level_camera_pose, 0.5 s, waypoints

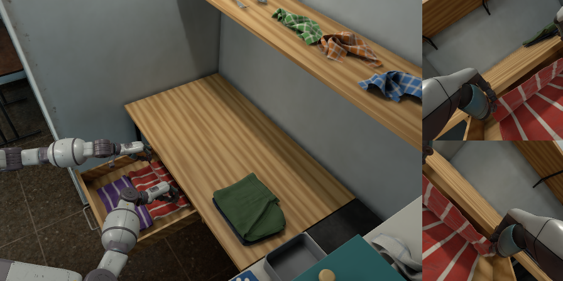R -154 1405 984, 51 86 10, 69 -47 56, 0, tips 18 53 153, 30 64 155, 7 64 156. L -312 1400 1241, 43 88 20, -81 47 -35, 0, tips 22 -54 151, 31 -69 154, 5 -64 152. Base. Camera 2212, 2 71 70, 100 -2 0
R461851496551586510569453556000t500500500i500500500m500500500 L422850560543588520419547465000t500500500i500500500m500500500 B500500500

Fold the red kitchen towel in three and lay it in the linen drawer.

R454859491552585511568451555000t507531486i499478490m500487493 L415858555544587521420549465000t503478490i498517493m501504498
